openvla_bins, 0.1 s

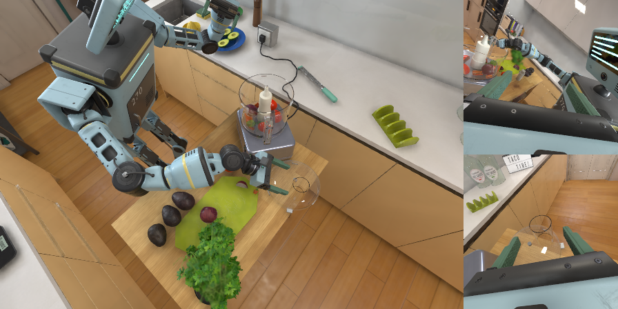R 182 85 759, 88 36 30, -18 85 -49, 86. L -51 -521 864, -22 89 -40, -92 -33 -21, 110. Base. Camera 1773, -5 -51 -86

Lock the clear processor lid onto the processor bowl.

129 129 129 127 129 128 200 128 128 128 128 128 128 255 128 128 128
